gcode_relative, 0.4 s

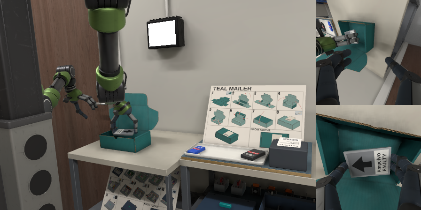R 537 107 82, 6 2 -100, -27 96 0, 95, tips 0 -56 146, 12 56 147, -12 57 147. L 512 314 176, 23 -60 -76, 10 80 -60, 79, tips 0 49 145, 12 -47 147, -12 -48 147. Base. Camera -515 -710 418, 85 50 -16, 50 -87 -6

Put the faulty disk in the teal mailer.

T1 G91 G1 X2.5 Y0.1 Z-43.3 A-0.8 B2.7 C-3.5 S80.0
T2 G91 G1 X0.0 Y0.0 Z0.0 A0.0 B0.0 C0.0 S79.9
